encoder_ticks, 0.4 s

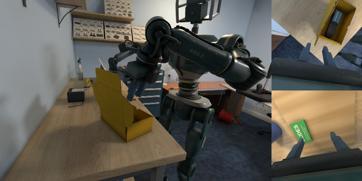R joints 63 98 -86 110 86 -68 -142, 303 -497 960, 0 0 -100, 44 90 0, 78. L joints 76 26 -55 68 85 -98 -40, 573 132 1122, -2 -38 -92, -98 -18 9, 36. Torso joints 498. Base. Camera 839 460 1267, -61 -74 -29, -78 62 5
2765,3163,1071,3296,3025,1278,438,78,2911,2347,1427,2823,3020,928,1589,36,498,0,0,2048

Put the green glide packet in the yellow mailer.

2750,3199,1061,3255,3051,1311,295,78,2911,2347,1427,2823,3019,928,1590,36,498,0,0,2048
